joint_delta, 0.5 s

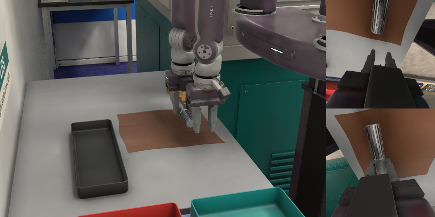R joints -6 19 71 90 -15 0 -61, 301 -164 57, -1 0 -100, 99 -14 -1, 30. L joints -40 40 36 101 -2 2 -56, 302 -12 71, 1 0 -100, -99 14 -1, 32. Torso joints 815. Base. Camera 780 920 608, -33 -85 -42, -93 36 0

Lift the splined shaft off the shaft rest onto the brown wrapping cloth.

R496525573379488522521490 L500501500500501499499500 B500500500
